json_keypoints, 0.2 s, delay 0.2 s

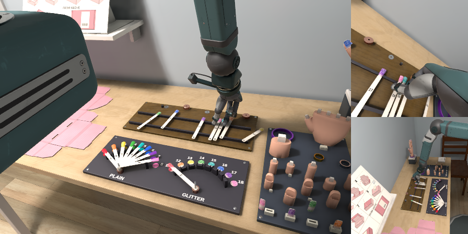R 560 -159 825, -25 6 -97, 92 -29 -26, 0, tips 49 34 121, 20 44 118, 5 40 63. Base. Camera -45 -256 1273, 76 33 -56, 34 -93 -9
{"arm": {"points": [589.9, -166.8, 940.5, 550.3, -156.5, 827.2, 568.7, -162.2, 822.0], "thumb": [49.1, 33.6, 121.4], "index": [20.0, 43.7, 118.4], "middle": [5.1, 39.7, 63.0]}, "base": [0.0, 0.0, 0.000]}

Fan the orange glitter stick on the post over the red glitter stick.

{"arm": {"points": [589.2, -174.0, 940.6, 549.6, -163.7, 827.3, 568.0, -169.4, 822.1], "thumb": [49.1, 33.4, 121.4], "index": [22.6, 48.8, 122.7], "middle": [5.1, 39.7, 62.9]}}
